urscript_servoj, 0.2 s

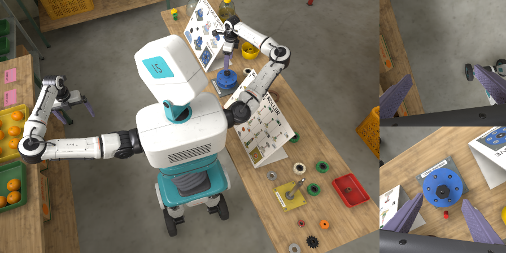R joints 116 57 -114 85 -76 89 150, 499 -378 202, 0 0 -100, 82 -57 0, 80. L joints 3 110 4 108 111 -90 18, 355 455 240, 0 0 -100, 0 -100 0, 128. Torso joints 380. Base. Camera -511 79 1313, 51 -10 -85, -28 -96 -5
servoj([2.0224, 0.9935, -1.9845, 1.4893, -1.3263, 1.5602, 2.6238]) # right
rq_move(97) # right
servoj([0.0511, 1.9186, 0.0620, 1.8902, 1.9358, -1.5670, 0.3224]) # left
rq_move(0) # left
set_torso([0.380])
set_base([0.000, 0.000, 0.0000])

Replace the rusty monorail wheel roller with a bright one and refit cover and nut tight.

halt
